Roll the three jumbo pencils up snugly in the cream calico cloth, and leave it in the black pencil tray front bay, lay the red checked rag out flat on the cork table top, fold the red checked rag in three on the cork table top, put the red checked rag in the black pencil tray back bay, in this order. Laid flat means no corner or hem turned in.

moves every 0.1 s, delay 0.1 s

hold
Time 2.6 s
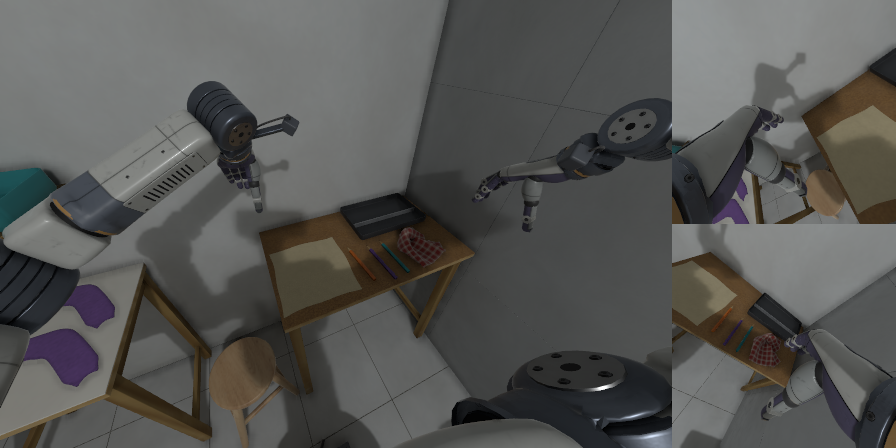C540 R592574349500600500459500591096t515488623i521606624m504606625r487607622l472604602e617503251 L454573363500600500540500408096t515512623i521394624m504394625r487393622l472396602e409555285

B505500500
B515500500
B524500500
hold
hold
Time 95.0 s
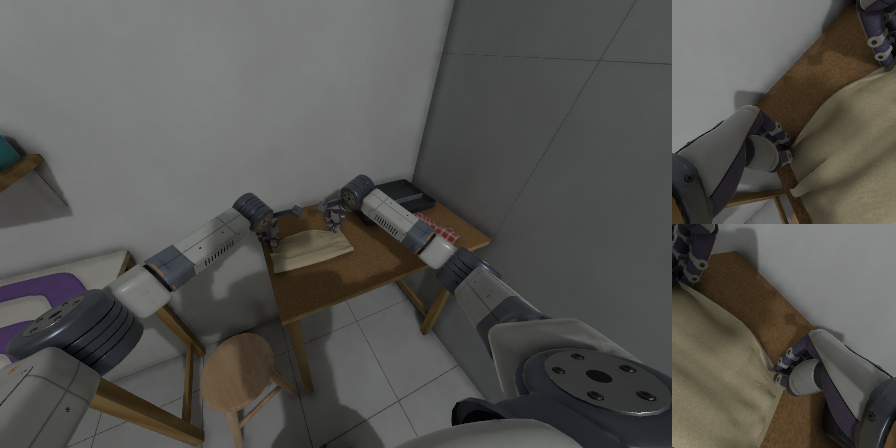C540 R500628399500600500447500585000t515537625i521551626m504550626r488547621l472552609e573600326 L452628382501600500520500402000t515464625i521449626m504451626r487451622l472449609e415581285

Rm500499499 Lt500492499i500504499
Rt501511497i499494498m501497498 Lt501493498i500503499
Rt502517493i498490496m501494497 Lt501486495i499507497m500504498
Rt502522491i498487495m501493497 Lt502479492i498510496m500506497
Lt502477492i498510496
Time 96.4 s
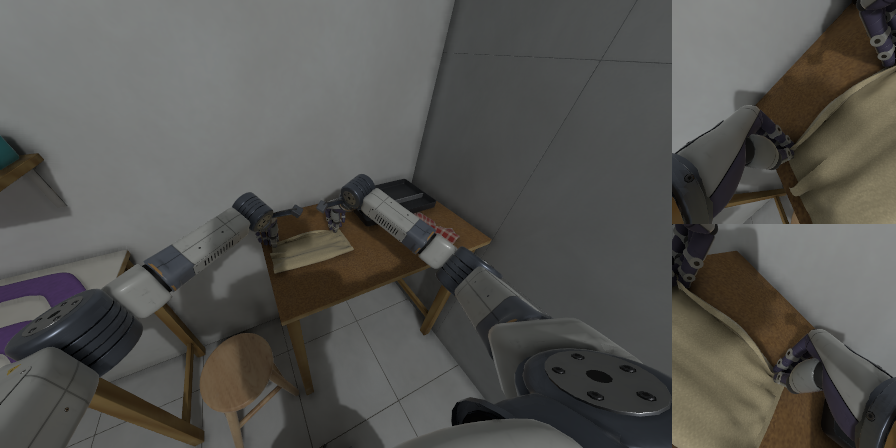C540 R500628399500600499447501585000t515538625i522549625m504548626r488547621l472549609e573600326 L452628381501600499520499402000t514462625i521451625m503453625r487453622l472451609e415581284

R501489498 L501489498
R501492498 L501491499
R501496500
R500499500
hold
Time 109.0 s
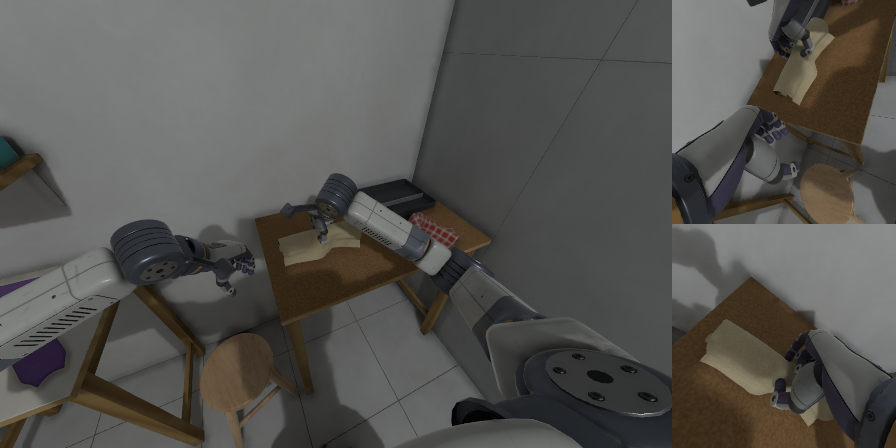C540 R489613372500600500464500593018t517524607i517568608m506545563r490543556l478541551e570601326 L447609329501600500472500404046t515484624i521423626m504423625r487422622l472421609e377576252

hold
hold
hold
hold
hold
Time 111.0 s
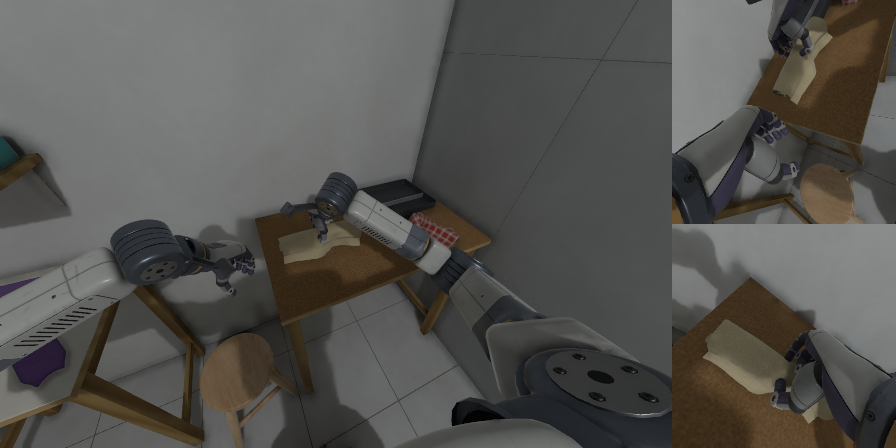C540 R489613372500600500464500593018t517524607i517568608m506545563r490543556l478541551e570601326 L447609329501600500472500404046t515484624i521423626m504423625r487422622l472421609e377576252

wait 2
R507499508502500500500
R514498517503500501500
R524497528504500502500
R530496535505499502500
R533496538505498502500
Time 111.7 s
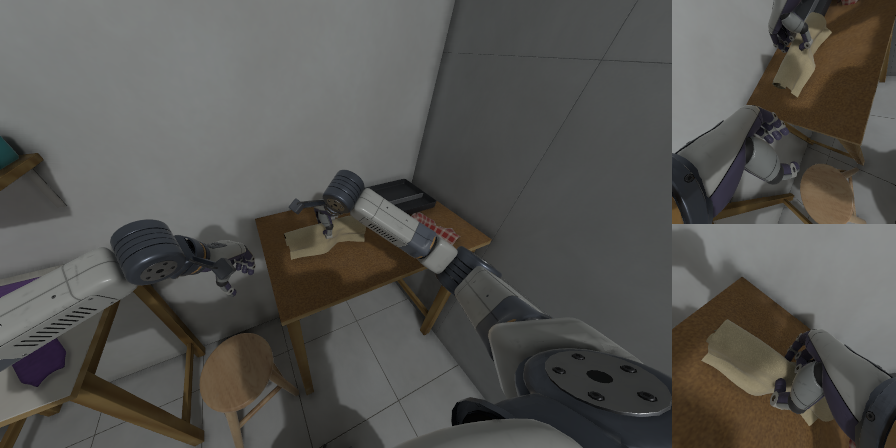C540 R494612378499600503464497593018t517524607i517568608m506545563r490543556l478541551e574600326 L447609329501600500472501404046t515484624i521423626m504423625r487422622l472421609e377576252

R533496539506498502500
R533495539506499502500e521491496
R533495539506499502500e519490497
R533495539506498503500
R533496539506498503500
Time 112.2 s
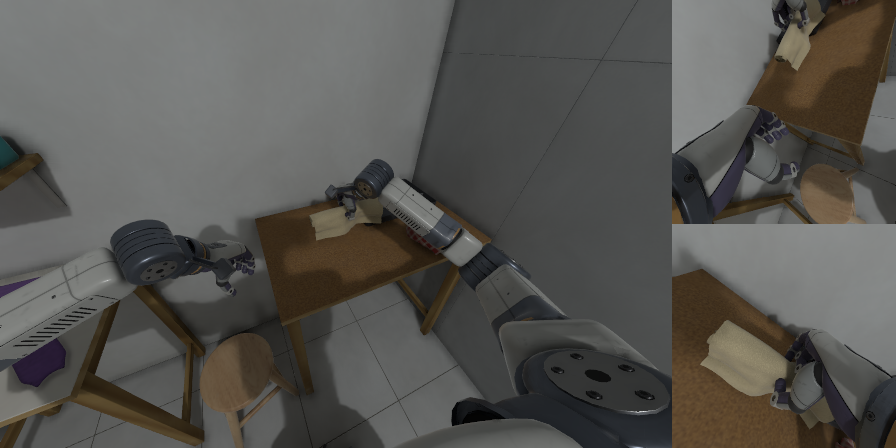C540 R511610398495599512462487591018t517524607i517568608m506545563r490543556l478541551e585595324 L447609329501600500472501404046t515484624i521423626m504423625r487422622l472421609e377576252

R532498539506499502500 L500500500
R531499540506500502500
R531500540506500502500
R531500540506500503500
R531502540505500502500
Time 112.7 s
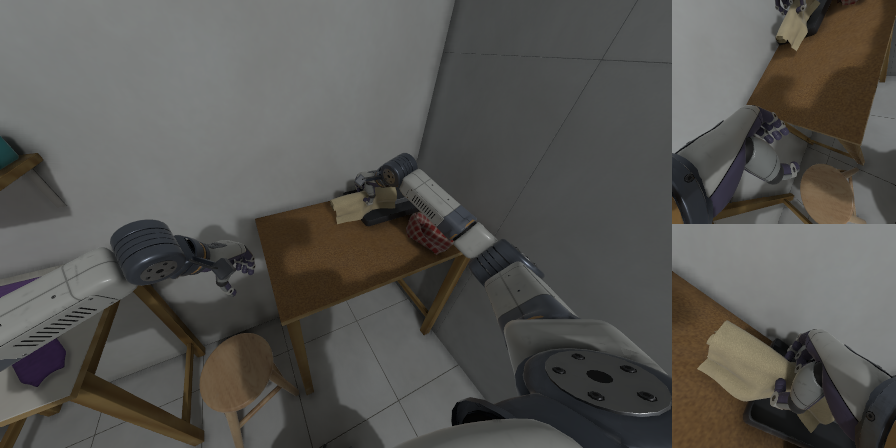C540 R527609419491597522460476589018t517524607i517568608m506545563r490543556l478541551e588592324 L447609329501600500472501404046t515484624i521423626m504423625r487422622l472421609e377576252

R530503540505500502500
R530501541506500502500
R530502539506501502500
R528505536505501502500
R524509530504500502500
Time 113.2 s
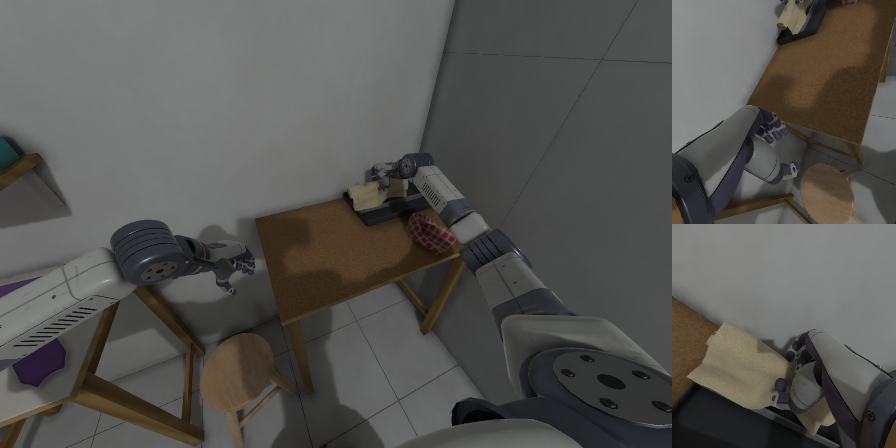C540 R542610440487594530462467586017t517524607i517568608m506545563r490543556l478541551e582588328 L447609329501600500472500404046t515484624i521423626m504423625r487422622l472421609e377576252

R517515520503500501500
R511521510
R509522501500500499500
R508518496498500499500
R508511489496500498500
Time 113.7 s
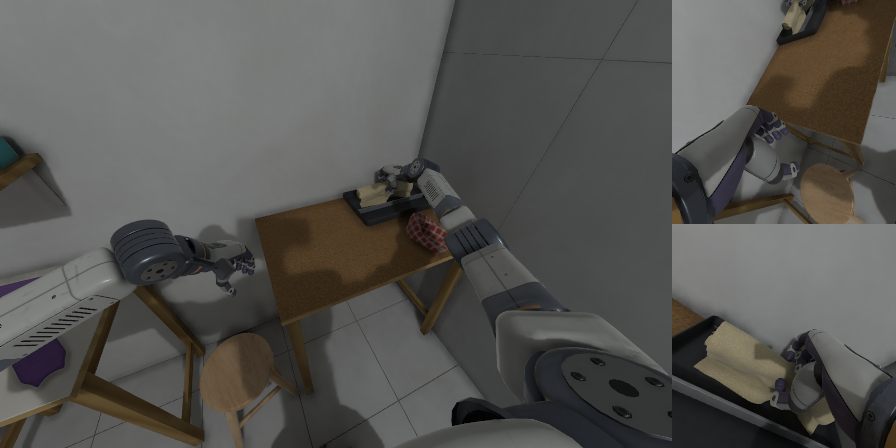C540 R551618449485593534462463585017t517524607i517568608m506545563r490543556l478541551e575585332 L447609329501600500472500404046t515484624i521423626m504423625r487422622l472421609e377576252

R508505483495500497500
R509502479494500497500
R509502478494500497500
R509501480493500497500
R508502481492500497500
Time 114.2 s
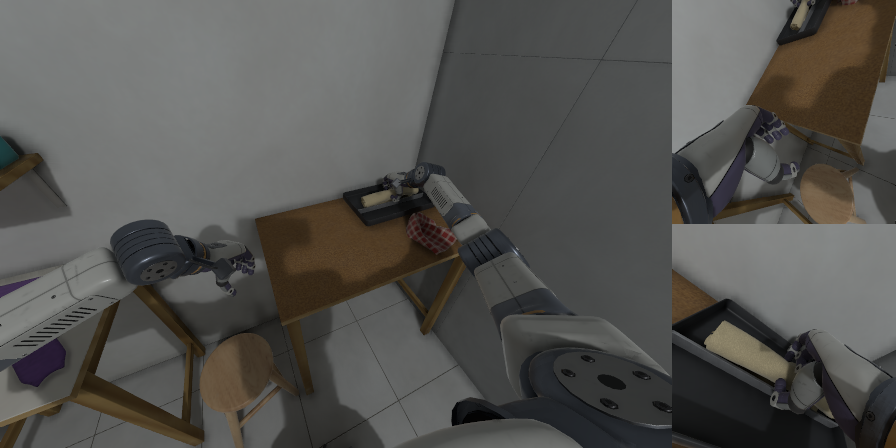C540 R555621441489596526461472588017t517524607i517568608m506545563r490543556l478541551e583589328 L447609329501600500472500404046t515484624i521423626m504423625r487422622l472421609e377576252

R508502483490500497500
R507503483489500495500
R506503485488500495500
R505504487488500495500
R504506491489500495500
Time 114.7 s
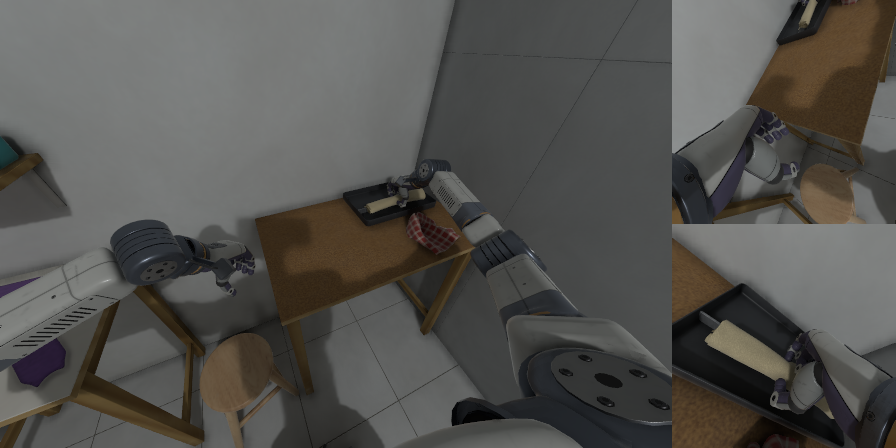C540 R559623431497600509460490591017t517524607i517568608m506545563r490543556l478541551e588588326 L447609329501600500472500404046t515484624i521423626m504423625r487422622l472421609e377576252

R502507494491500496500
R501506497494500498500
R501505499497500499500
R500502500499500499500
hold
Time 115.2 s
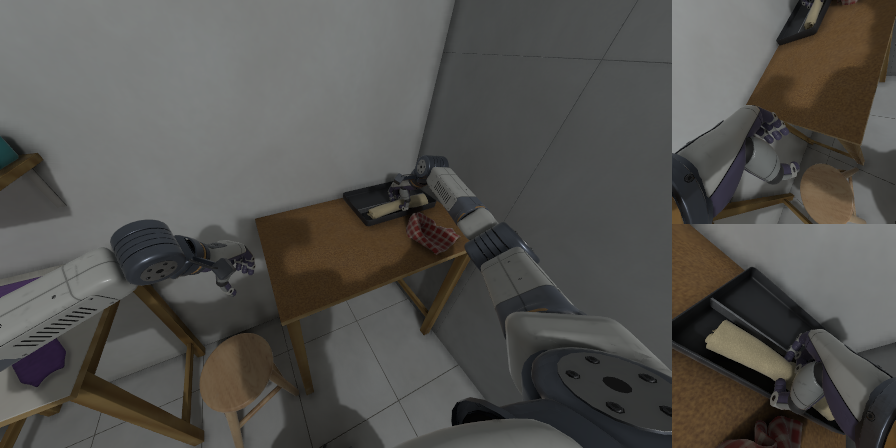C540 R561626428502600496460505591017t517524607i517568608m506545563r490543556l478541551e585585328 L447609329501600500472500404046t515484624i521423626m504423625r487422622l472421609e377576252

hold
R500500500
hold
Rt500507498i501492497m500500501r500499501l500500501
R500499500t499500500i500500499m500499505r500498503l501499503
R500498500t498492502i498508501m500498508r500499505l501498507
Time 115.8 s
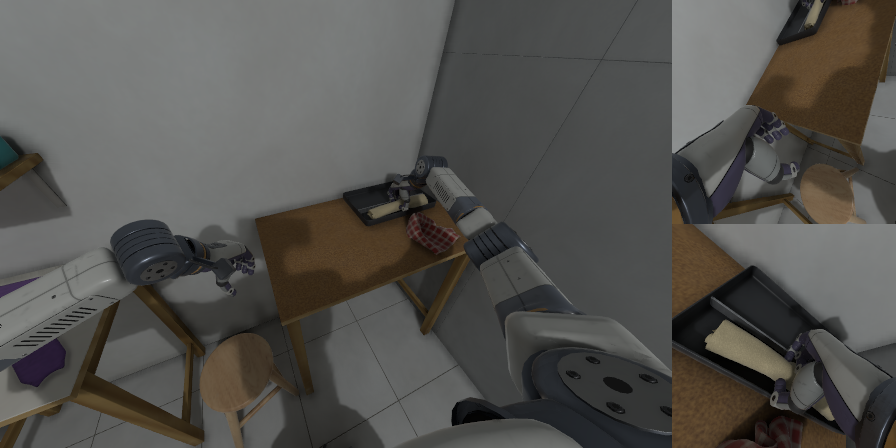C540 R561626428503600496460505591018t517524607i517568609m506545563r490543556l478541551e585585329 L447609329501600500472500404046t515484624i521423626m504423625r487422622l472421609e377576252

R500497500t498491502i498511501m500500506r500499505l500499504
Rt499491502i498511502m500500506l500499502
R501498499i499505500m500500505r500500502l500500502
Rt500498500r500500502
Rr500500502
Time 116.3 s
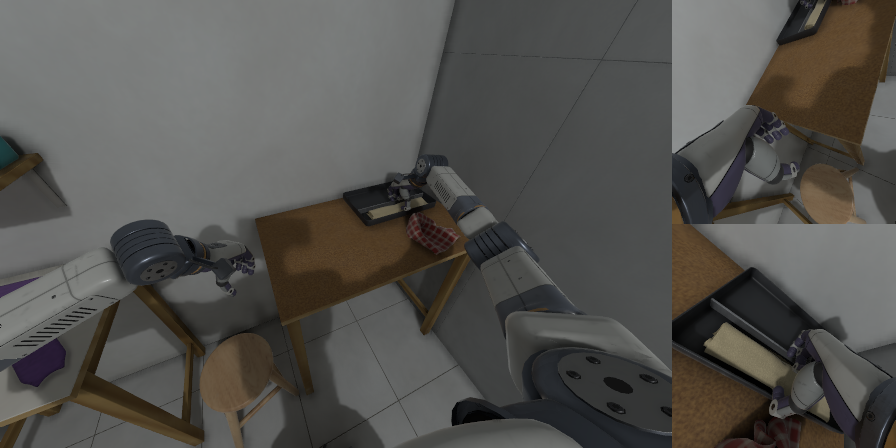C540 R561625428503600496460505591033t515514609i515580610m506543574r490541562l478539557e585585329 L447609329501600500472500404046t515484624i521423626m504423625r487422622l472421609e377576252

R500499499r500500502l500500502
R500498499
R500494500r500499501l501500501e503494501
R500487500r500499501
R500481499
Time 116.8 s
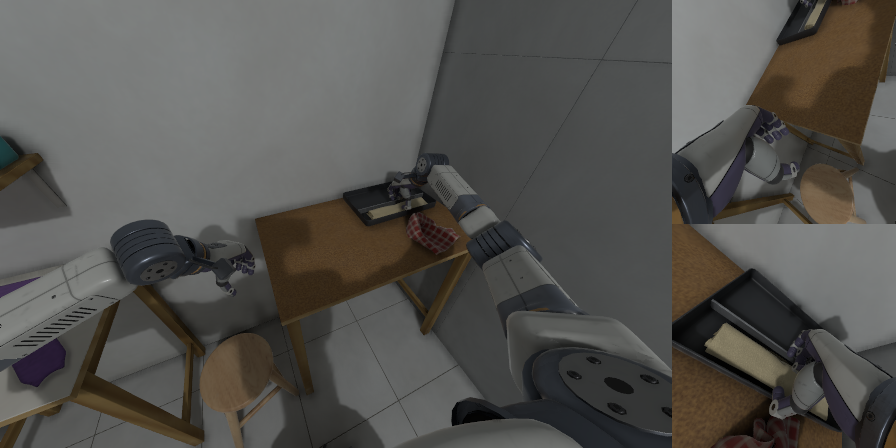C540 R561623427503600496460505591033t515513609i515580609m506543575r490541565l479539559e586584328 L447609329501600500472500404046t515484624i521423626m504423625r487422622l472421609e377576252

R501478498500499500500
R503480496500495500500r500500501
R505486491500489501500
R507491486500484501500
R509494483500481501500
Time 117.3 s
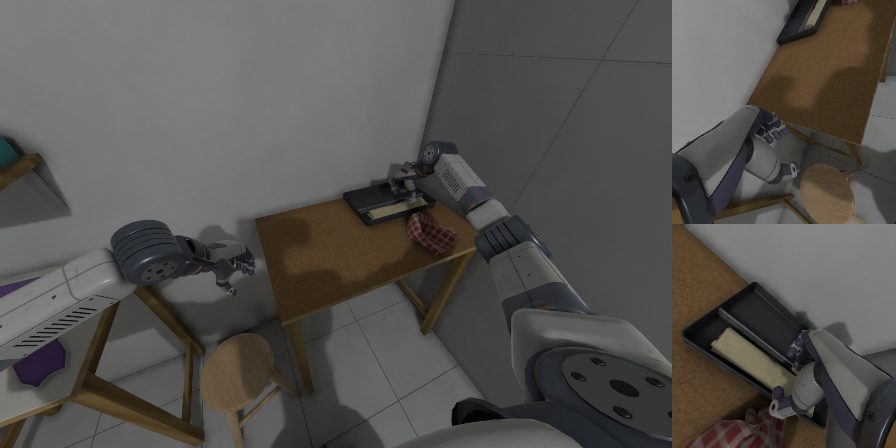C540 R562614425502600496451504587033t515513609i515580609m506543575r490540566l479540559e588581328 L447609329501600500472500404046t515484624i521423626m504423625r487422622l472421609e377576252

R509495482499480501500
R509495482500480501500
R509495482500480501500
R509495482500480501500
R509495482500480501500
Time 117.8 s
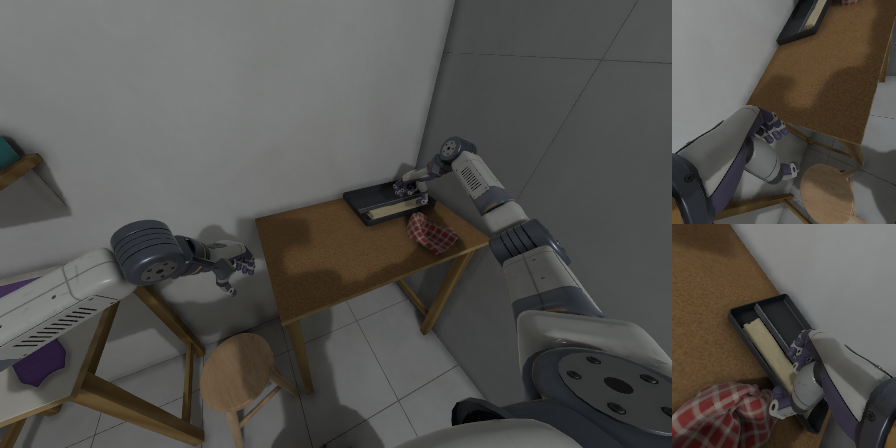C540 R567612416502600497424503565033t515513609i515580609m506543575r490540566l479540559e594580325 L447609329501600500472500404046t515484624i521423626m504423625r487422622l472421609e377576252

R509495482500480501500
R509495482500480501500
R509495482500480501500
R509495482500480500500
R509495482499480500500
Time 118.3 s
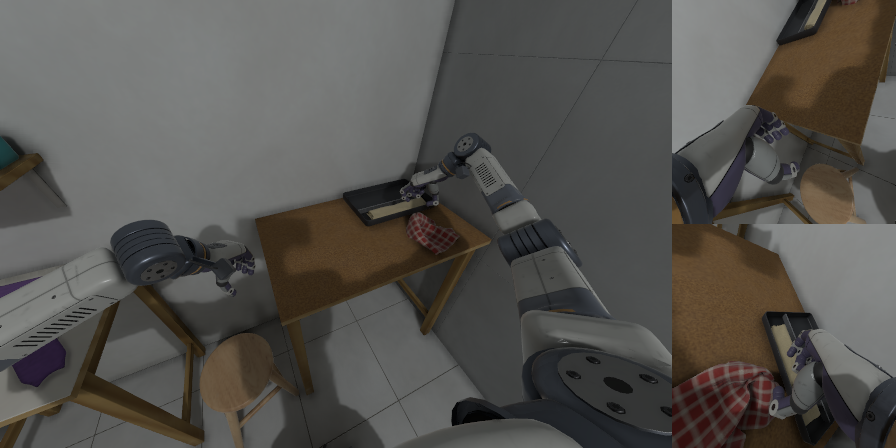C540 R572609406502600499406502534033t515513609i515580609m506543575r490540566l479540559e597579324 L447609329501600500472500404046t515484624i521423626m504423625r487422622l472421609e377576252

R509495482499480501500
R509495482500480501500
R510495482500481501500
R509494482500481500500
R509495482500480500500
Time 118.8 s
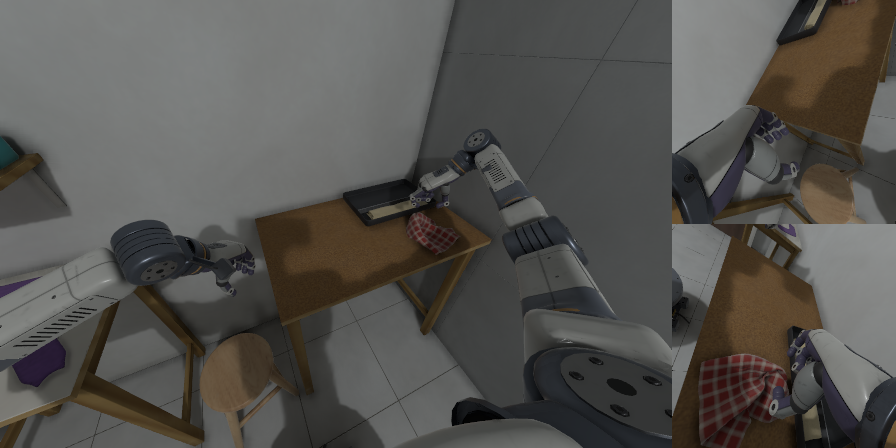C540 R576606397501600500400501500033t515513609i515580609m506543575r490540566l479540559e598577324 L447609329501600500472500404046t515484624i521423626m504423625r487422622l472421609e377576252

R509495482500480501500
R508496484499482501500e503493499
R506496487499486500500e505491499
R504497492499491500500e503493498
R502499496
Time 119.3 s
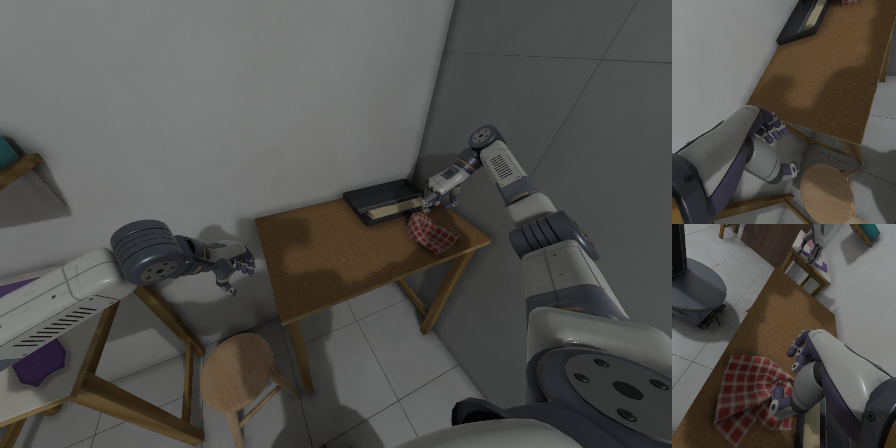C540 R580604389500600500405500470033t515513609i515580609m506543575r490540566l479540559e600574323 L447609329501600500472500404046t515484624i521423626m504423625r487422622l472421609e377576252

R500500499500499500500
R500501500
hold
Ri500500501
Rt501499504i500503506m500500504
Rt502492511i501511513m499504521r500498512l501498506
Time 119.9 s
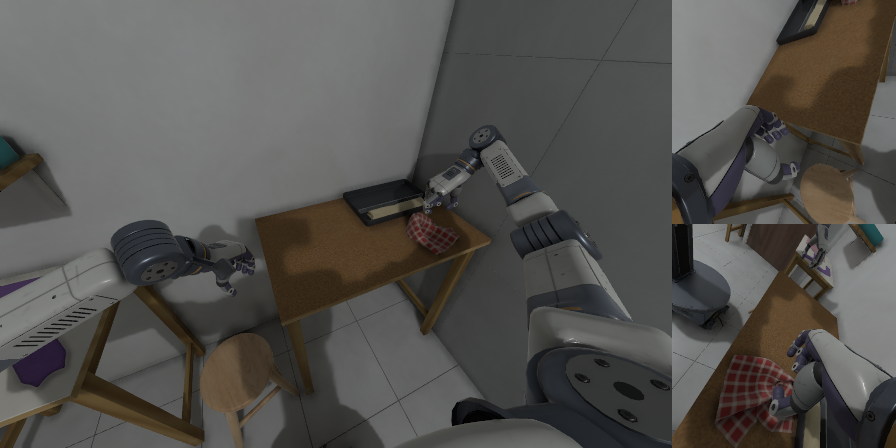C540 R580604389500600500405500468033t515513609i515580610m506543575r490540566l479540559e601573323 L447609329501600500472500404046t515484624i521423626m504423625r487422622l472421609e377576252

Rt501484514i503520513m498525542r498509538l501499525
Rt499478509i504518508m498549543r497546554l497523545
Rt500484504i505513502m499557527r496560541l490556539
Rt500490500m500534510r499550516l492559518
Rt499496500m500519501r501523500l495541497
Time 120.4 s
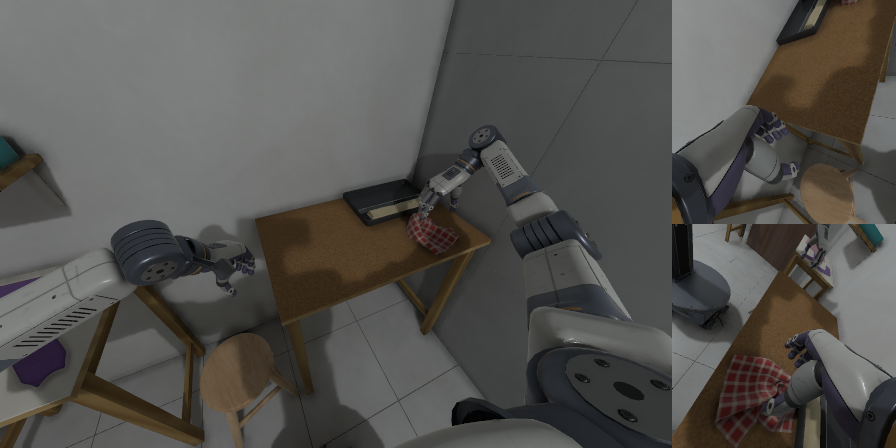C540 R580604389500600500405500468095t516490624i520605624m504595626r487588624l473576610e601573323 L447609329501600500472500404046t515484624i521423626m504423625r487422622l472421609e377576252

Rm500507499r501513498l500517493
Rt499506501i500492501m500496499r500497499l501489503
R500501500t500516502i500484501m500490499r500490499l501495503
R500503500i500486501m500488500l501492504
R501506500500499500500i500488500m500488500r500489500l501490502
